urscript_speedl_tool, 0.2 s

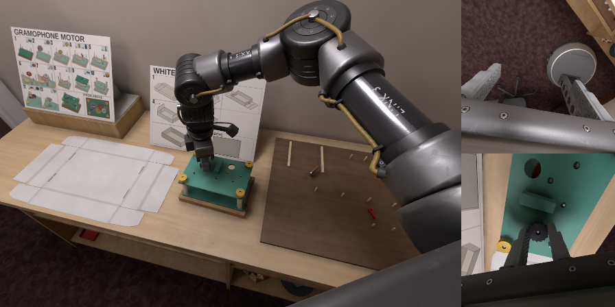R -78 522 428, -1 100 0, 23 0 -97, 29. L -510 338 23, 0 100 0, 96 0 29, 110. Base. Head -17 48. Camera 649, 0 75 67, 100 0 0

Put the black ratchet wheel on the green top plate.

speedl(in_tool([0.005, 0.000, 0.027, 0.00, 0.00, 0.00]), a=5) # right
rq_move(254) # right
speedl(in_tool([0.000, 0.000, 0.000, 0.00, 0.00, 0.00]), a=5) # left
rq_move(0) # left
set_base([0.000, 0.000, 0.00])
set_head([0.00, 0.00])
